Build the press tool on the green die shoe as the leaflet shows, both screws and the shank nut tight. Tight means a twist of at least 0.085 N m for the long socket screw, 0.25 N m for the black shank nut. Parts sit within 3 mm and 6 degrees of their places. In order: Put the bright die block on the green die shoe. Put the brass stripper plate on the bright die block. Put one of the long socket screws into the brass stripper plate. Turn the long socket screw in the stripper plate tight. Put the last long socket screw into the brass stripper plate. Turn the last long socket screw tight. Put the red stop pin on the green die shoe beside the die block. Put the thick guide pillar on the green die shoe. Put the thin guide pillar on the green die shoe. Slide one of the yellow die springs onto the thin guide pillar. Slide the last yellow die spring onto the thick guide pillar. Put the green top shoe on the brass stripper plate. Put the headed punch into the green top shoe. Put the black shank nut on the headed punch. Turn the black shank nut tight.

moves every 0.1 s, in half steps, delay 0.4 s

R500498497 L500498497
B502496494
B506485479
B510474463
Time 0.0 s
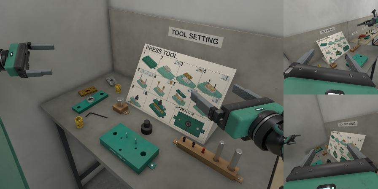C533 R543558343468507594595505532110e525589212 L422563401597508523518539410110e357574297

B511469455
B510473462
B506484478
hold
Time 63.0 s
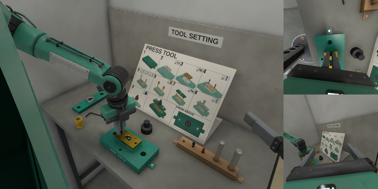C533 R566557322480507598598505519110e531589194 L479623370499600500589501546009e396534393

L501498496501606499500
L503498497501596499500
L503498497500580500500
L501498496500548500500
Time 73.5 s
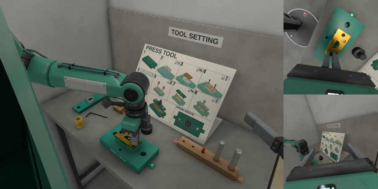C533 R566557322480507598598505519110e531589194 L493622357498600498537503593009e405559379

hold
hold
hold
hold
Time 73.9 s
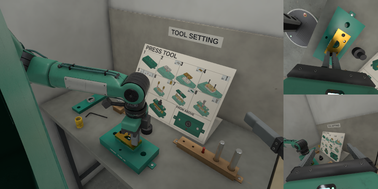C533 R566558322480507598598505519110e531589194 L493622357497600498537503593009e405559379

L499498499500532500500
L499500499499566499500
L501500499499588499500
L501500499499602499500
L501500499499608499500
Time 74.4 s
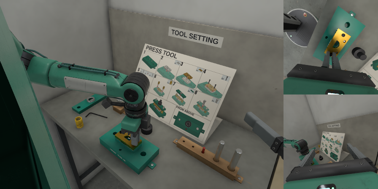C533 R566557322480507598598505519110e531589194 L493622357498600498540503592009e405559379

L501500499498610496500
L501500499498610496500
L501500499500610497500
L501500499500610497500
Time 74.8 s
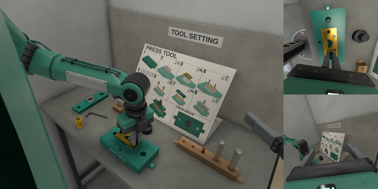C533 R565557322480507598598505519110e531589194 L493622357497600498589504546009e407554385

L501502499497606497500
L501502499497594497500
L501502499500578497500
L501502499500546497500
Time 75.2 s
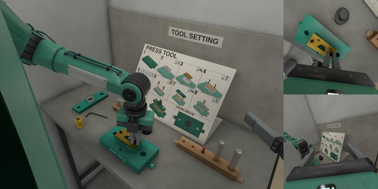C533 R566557322480507598598505519110e531589194 L493622357497600498594502467009e410548390

hold
L501502499500504500500
hold
hold
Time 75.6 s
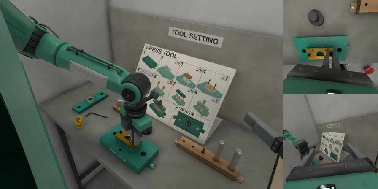C533 R566557322480507598598505519110e531589194 L493622357497600498556500417009e412543394

L499498499500500500500
hold
hold
hold
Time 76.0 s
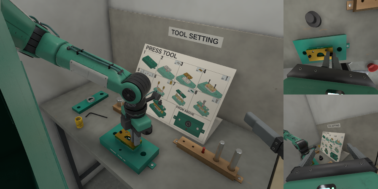C533 R566557322480507598598505519110e531589194 L493622357497600498552500415009e413543394

hold
hold
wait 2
L499498499500496500510
L500500497501478499500
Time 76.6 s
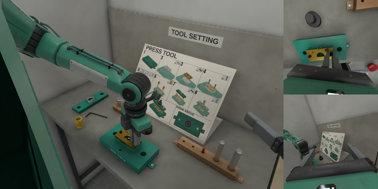C533 R566557322480507598598505519110e531589194 L493622357497600498552500415009e413543394

L501500496501454499500
L501498496501426501500
L501496499501402501500
L499496499501392501500
L499496499501388501500
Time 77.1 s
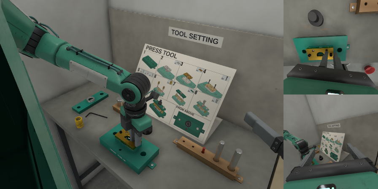C533 R566557322480507598598505519110e531589194 L493623357498600498561500421019e412543394

L499498499502388504500
L500498497502386504500
L500498497501388501500
L499498499501388501500
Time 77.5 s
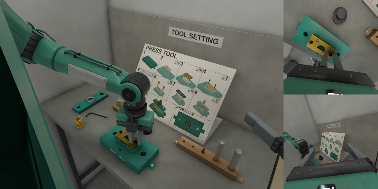C533 R566557322480507598598505519110e531589194 L493622357498600498598501481019e410547391

L499498499503388503500
L499498499503390503500
L500498497501388501500e488540458
L499498499501388501500
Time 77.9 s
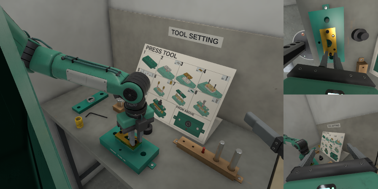C533 R566558322480507598598505519110e531589194 L494622357498600498579503561019e407552386

L497500497503390503500
L498498496503390503500
L500498497501390501500
L500498497501388501500
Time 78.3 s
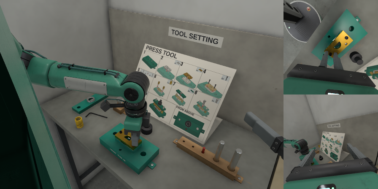C533 R566557322480507598598505519110e531589194 L494622357498600497508503600019e404560378

L499500499503388503500
L499500499503390503481
L499500499501402501500
L497498497501426501500
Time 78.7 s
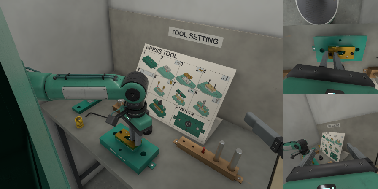C533 R566557322480507598598505519110e531589194 L494622357498600498440501580019e402569367

L499498499501486501500
L499498499500548500500
L499498499499590499500
L499498499499608499500
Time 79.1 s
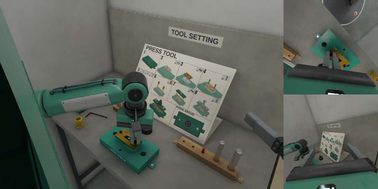C533 R566557322480507598598505519110e531589194 L494622357498600498401498513009e403578352

L499498499499614499500
L499498499499616499500
L499498499499616499500
L499498499499614499500
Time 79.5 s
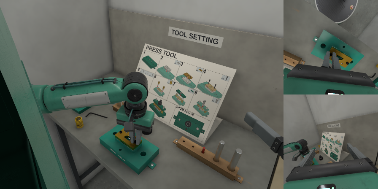C533 R566557322480507598598505519110e531589194 L494622357498600498410499543009e403576357

L499498499498614496500
L499498499497614497500
L499498499499616499500
L499498499500616497500
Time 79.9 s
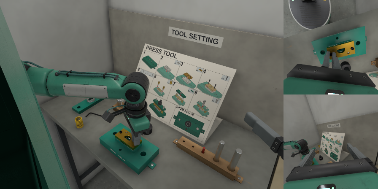C533 R566558322480507598598505519110e531589194 L494622357497600498463501593009e403566371

L499498499500616497500
L499498499499614499500
L500498500499612499500
L500498500500614497500
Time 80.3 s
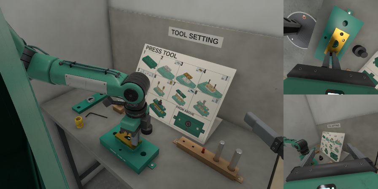C533 R566557322480507598598505519110e531589194 L494622357497600498554503584009e406557381

L500498500500614497500
L501498499499614499500
L501498499497612497500
L501498499498610496500
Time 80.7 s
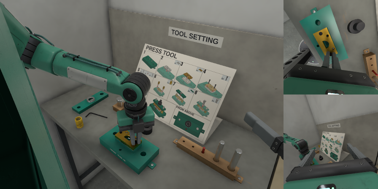C533 R566557322480507598598505519110e531589194 L493622357497600498599503515009e409550388

L501498499498600496500
L501498499500582497500
L501498499500548497500
hold
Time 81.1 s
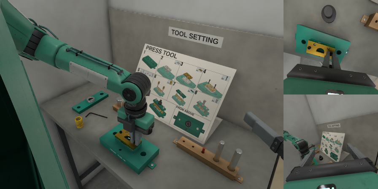C533 R566557322480507598598505519110e531589194 L493622357497600497577501436008e412544393

hold
L503498497500500500500
hold
hold
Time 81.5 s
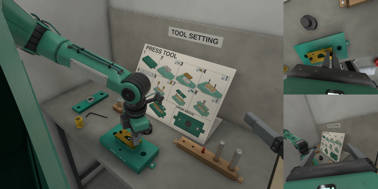C533 R566557322480507598598505519110e531589194 L493622357497600498539499408008e414541395

L503498497501478499510
L503498497501452499500
L500498497501422501500
L497498497501398501500
L499498499501384501500
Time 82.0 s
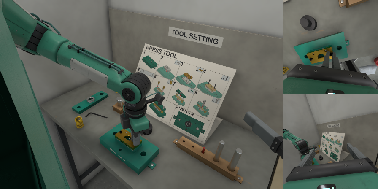C533 R566557322480507598598505519110e531589194 L493622357497600498537499407008e414541395

L499498499501384501500e485530478
L499498499501384501500
L499498499501386501500
L500498497501386501500
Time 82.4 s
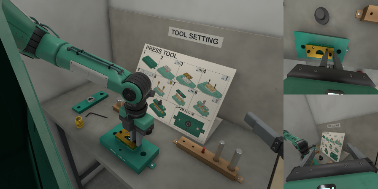C533 R566557322480507598598505519110e531589194 L494622357498600498580501440018e412544393

L498500496502384504500
L499498499502384504500
L499498499503384503500
L499498499501384501500
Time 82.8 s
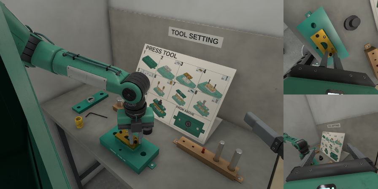C533 R566557322480507598598505519110e531590194 L494622358498600498598502521018e408550388

L498500496501386501500e488542455
L498500496503384503500
L499498499503384503500
L500498500501384501500
